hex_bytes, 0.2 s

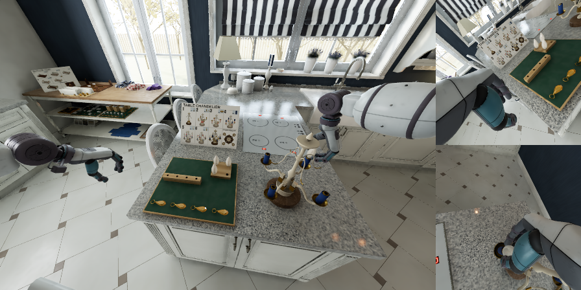R 460 471 521, -23 91 35, 50 42 -76, 27, tips 23 34 153, 31 81 154, 5 82 155. L -463 497 408, -1 100 0, -47 0 -89, 40, tips 22 -28 153, 30 -89 155, 6 -88 155. Base. Head 13 40. Camera 696, 0 64 77, 100 0 0

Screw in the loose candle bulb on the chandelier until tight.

800800800800800800BEE7FE79480C8098558107FC84A80F800800800800800800A8F800800800800800800800800800800800800800800
